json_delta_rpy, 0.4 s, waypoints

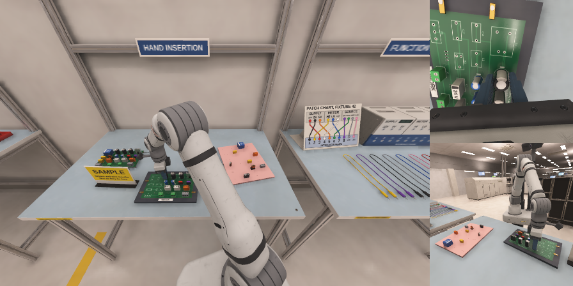R 576 231 42, 0 0 -100, 99 -11 0, 26. Base. Head -17 38. Camera 7 124 658, 75 -24 -61, -30 -95 0

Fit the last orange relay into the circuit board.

{"arm": {"position": {"x": 0.6, "y": 0.2, "z": 0.5}, "rotation": {"roll": 0.0, "pitch": -0.1, "yaw": 0.1}, "grip": 0.35}}
